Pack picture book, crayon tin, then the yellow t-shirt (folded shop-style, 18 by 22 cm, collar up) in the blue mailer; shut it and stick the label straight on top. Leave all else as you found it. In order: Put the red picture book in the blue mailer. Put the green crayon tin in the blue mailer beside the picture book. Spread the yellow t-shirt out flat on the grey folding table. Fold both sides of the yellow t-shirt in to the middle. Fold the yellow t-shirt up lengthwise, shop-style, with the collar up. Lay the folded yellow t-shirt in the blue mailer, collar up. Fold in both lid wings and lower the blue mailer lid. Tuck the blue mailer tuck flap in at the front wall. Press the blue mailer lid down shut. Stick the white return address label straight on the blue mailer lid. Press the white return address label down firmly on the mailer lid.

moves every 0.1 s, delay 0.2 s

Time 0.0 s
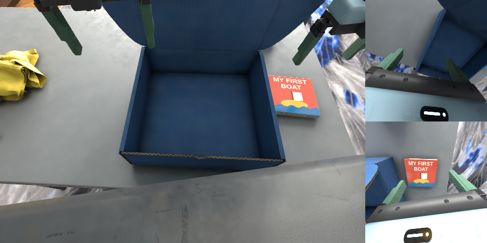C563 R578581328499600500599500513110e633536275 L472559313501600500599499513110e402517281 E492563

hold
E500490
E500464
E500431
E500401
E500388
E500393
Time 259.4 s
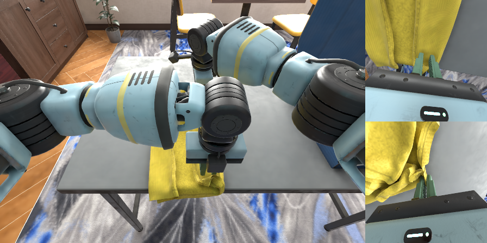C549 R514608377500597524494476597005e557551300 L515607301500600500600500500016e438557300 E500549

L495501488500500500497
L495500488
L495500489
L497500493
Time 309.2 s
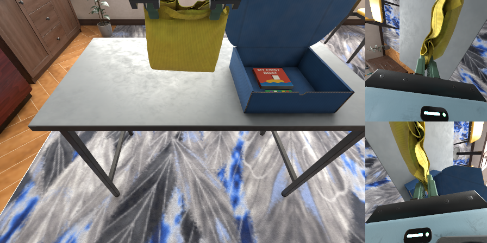C549 R517540360500581559500441581009e580514291 L485539361501581559499559419008e417513291 E500549

Le502496499 B519460500
B518460500
B518461500
L500500499499500500500 B519461499
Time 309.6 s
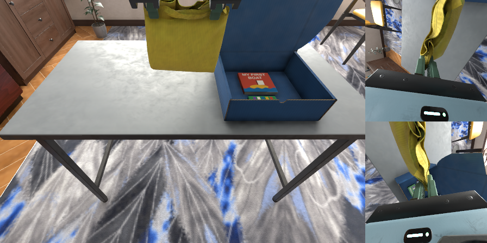C549 R517540360500581559500441581009e580514290 L485539361501581559499559419008e417513291 E500549

B519460500
B518461500
B518461500
B518462499
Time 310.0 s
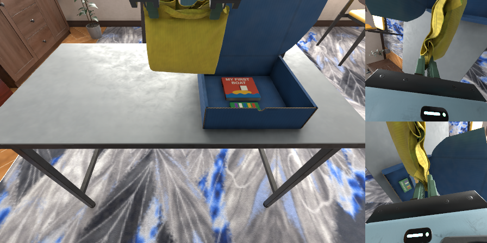C549 R517540360500581559500441581009e579514290 L485539361501581559499559419008e417512290 E500549

B517463500
B517465500
B516466500
B515468499
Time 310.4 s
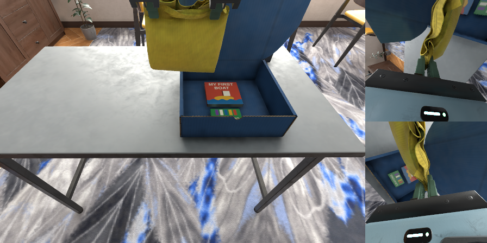C549 R516540360500581559500441581009e580514290 L485539361501581559499559419008e417512290 E500549

B515469500
L500500500 B514470500
B513472500
B512474500
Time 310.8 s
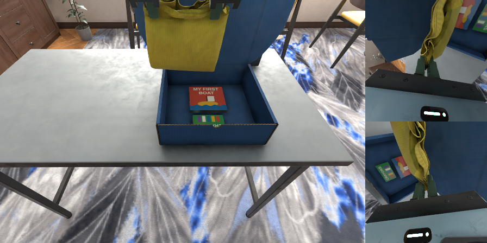C549 R516540360500581559500441581009e580514291 L485539361501581559499559419008e417512291 E500549

B511476500
B510478499
B509481499
B508483500
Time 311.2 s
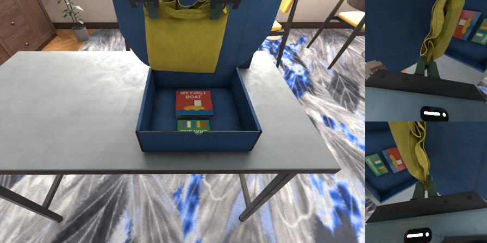C549 R517540360500581559500441581009e580514291 L485539361501581559499559419008e418512291 E500549

B507486500
B506488500
B505490500
B503493500
